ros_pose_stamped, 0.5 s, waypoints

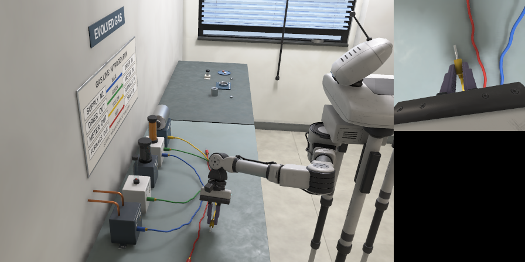R 683 298 887, 6 47 -88, 99 -14 0, 14. Base. Camera 688 1364 1812, 5 -89 -46, -100 -7 2
pose: {position: {x: 0.6827, y: 0.2976, z: 0.8869}, orientation: {x: -0.732, y: -0.636, z: -0.184, w: 0.161}}
gripper: {position: 0.0145}
base: {forward: 0.0000, left: 0.0000, turn_left: 0.000}

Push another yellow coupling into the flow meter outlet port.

pose: {position: {x: 0.7405, y: 0.2624, z: 0.9437}, orientation: {x: -0.882, y: -0.408, z: -0.213, w: 0.104}}
gripper: {position: 0.0000}
base: {forward: 0.0001, left: 0.0000, turn_left: 0.000}
